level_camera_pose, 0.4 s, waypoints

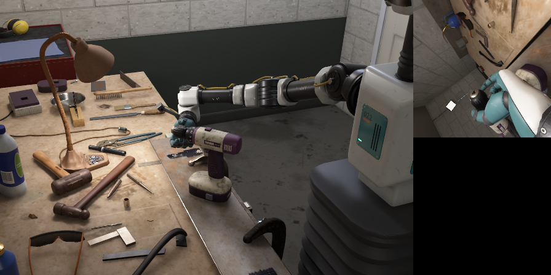R -74 689 1279, 12 -59 -80, -29 75 -59, 31, tips 15 15 124, 15 78 125, 6 43 74, -10 40 65, -22 39 60. Camera 1800, 1 48 88, 100 -1 0
R481672570512441420471575441031t500500500i500500500m500500500r500500500l500500500

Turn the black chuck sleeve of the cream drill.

R481672569521424438462552424031
